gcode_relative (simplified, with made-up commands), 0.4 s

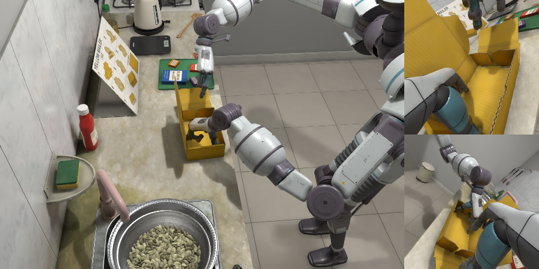R 713 -177 1059, 18 9 -98, 8 99 10, 56, tips 21 6 153, 21 110 155, 8 54 93. L 729 14 918, -1 -1 -100, -82 57 0, 80, tips 23 10 153, 21 -126 154, 9 -54 93. Base. Camera 842 1146 2112, -7 -70 -71, -100 9 1

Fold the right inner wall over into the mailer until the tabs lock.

T1 G91 G1 X10.2 Y-33.7 Z-4.1 A2.0 B-3.2 C1.5 S56.1
T2 G91 G1 X0.0 Y0.0 Z0.0 A0.0 B0.0 C0.0 S79.7
T2 M100 (thumb) -1.3 0.0 0.1
T2 M100 (index) 1.2 0.1 0.8
